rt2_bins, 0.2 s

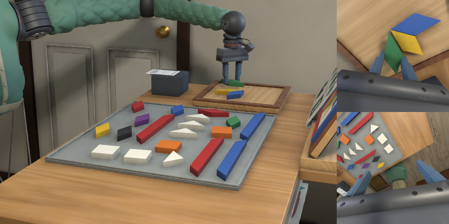R 774 -78 448, 0 0 -100, 0 -100 0, 110. L 664 688 62, 1 0 -100, -44 -90 0, 39. Camera 1659 -901 508, -60 74 -29, 77 63 0

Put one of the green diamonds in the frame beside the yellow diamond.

0 128 128 128 128 128 128 0 128 128 126 128 129 127 183
